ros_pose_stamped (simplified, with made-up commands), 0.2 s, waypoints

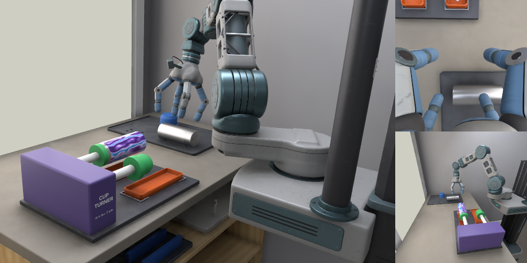R 512 -115 137, 1 31 -95, 70 -68 -22, 107, tips 0 -63 157, 63 0 157, 0 64 157, -64 0 157. Base. Camera -205 884 467, 51 -80 -30, -83 -55 6
pose: {position: {x: 0.5123, y: -0.1146, z: 0.1370}, orientation: {x: -0.915, y: -0.372, z: -0.064, w: 0.145}}
gripper: {position: 0.1074}
thumb: {thumb_x: 0.0000, thumb_y: -0.0629, thumb_z: 0.1572}
index: {index_x: 0.0629, index_y: 0.0000, index_z: 0.1572}
middle: {middle_x: 0.0000, middle_y: 0.0635, middle_z: 0.1570}
ring: {ring_x: -0.0637, ring_y: 0.0000, ring_z: 0.1571}
base: {forward: 0.0000, left: 0.0000, turn_left: 0.000}

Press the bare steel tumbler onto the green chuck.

pose: {position: {x: 0.5552, y: -0.1805, z: 0.0961}, orientation: {x: -0.924, y: -0.381, z: -0.007, w: 0.014}}
thumb: {thumb_x: 0.0000, thumb_y: -0.0631, thumb_z: 0.1570}
index: {index_x: 0.0632, index_y: 0.0000, index_z: 0.1572}
middle: {middle_x: 0.0000, middle_y: 0.0639, middle_z: 0.1570}
ring: {ring_x: -0.0639, ring_y: 0.0000, ring_z: 0.1571}
base: {forward: 0.0001, left: 0.0000, turn_left: 0.001}
